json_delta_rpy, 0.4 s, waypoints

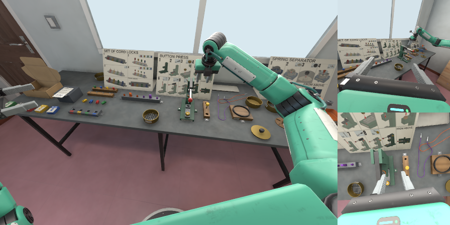R 700 -312 240, 33 -8 -94, -24 -97 0, 43. L 568 394 328, 49 -87 -7, -87 -49 -7, 110. Camera 135 -15 587, 70 -13 -70, -19 -98 0

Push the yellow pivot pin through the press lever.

{"right": {"position": {"x": -13.8, "y": -65.6, "z": -88.1}, "rotation": {"roll": 3.0, "pitch": 9.8, "yaw": 8.3}}, "left": {"position": {"x": 0.1, "y": -0.4, "z": 0.2}}}
